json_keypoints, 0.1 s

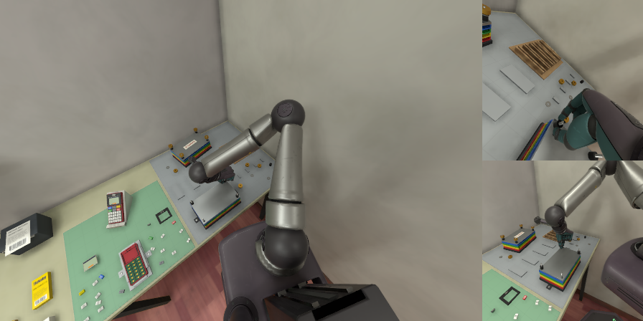R 428 95 944, 0 0 -100, 51 -86 0, 6, tips 16 32 124, 15 60 126, 7 45 62, -11 43 56, -22 42 51. Base. Camera 14 133 1638, 58 -17 -80, -28 -96 0
{"arm": {"points": [428.8, 95.5, 1063.7, 421.9, 106.4, 943.7, 435.0, 84.0, 943.7], "thumb": [15.6, 31.7, 124.4], "index": [15.5, 60.3, 125.7], "middle": [6.8, 45.0, 62.3], "ring": [-10.6, 42.7, 55.6], "little": [-22.1, 42.3, 50.8]}, "base": [0.0, 0.0, 0.000]}

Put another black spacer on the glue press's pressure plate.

{"arm": {"points": [428.6, 95.4, 1081.0, 418.8, 111.4, 961.0, 437.7, 79.0, 961.0], "thumb": [15.6, 24.2, 124.4], "index": [15.5, 69.5, 125.7], "middle": [6.8, 44.0, 66.8], "ring": [-10.6, 41.7, 59.1], "little": [-21.1, 39.8, 54.3]}}
